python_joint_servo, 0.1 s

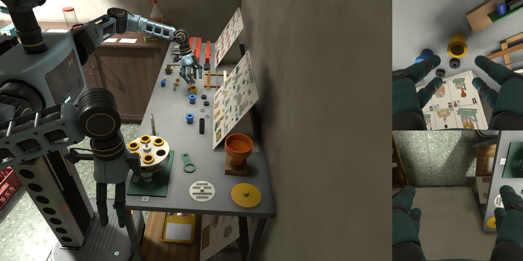R joints -15 106 30 106 -71 99 114, 404 -399 1148, 0 0 -100, 0 100 0, 112, tips 19 -66 131, 19 66 131, -19 66 131, -19 -66 131. L joints 107 81 -121 83 -74 59 56, 503 484 953, 29 -18 -94, 51 86 -1, 46, tips 19 31 131, 19 -31 131, -19 -31 131, -19 31 131. Torso joints 740. Base. Camera 588 -749 1631, -5 77 -64, 100 6 0
right.servo_j([-0.259, 1.856, 0.528, 1.845, -1.233, 1.732, 1.987])
right.gripper.move(0.112)
right.move_thumb(0.019, -0.066, 0.131)
right.move_index(0.019, 0.066, 0.131)
right.move_middle(-0.019, 0.066, 0.131)
right.move_ring(-0.019, -0.066, 0.131)
left.servo_j([1.860, 1.406, -2.112, 1.455, -1.291, 1.024, 0.986])
left.gripper.move(0.046)
left.move_thumb(0.019, 0.031, 0.131)
left.move_index(0.019, -0.031, 0.131)
left.move_middle(-0.019, -0.031, 0.131)
left.move_ring(-0.019, 0.031, 0.131)
torso.move(0.740)
base.move(0.000, 0.000, 0.000)

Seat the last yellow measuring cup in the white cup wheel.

left.servo_j([1.855, 1.407, -2.114, 1.455, -1.297, 1.011, 0.993])
left.move_thumb(0.018, 0.031, 0.131)
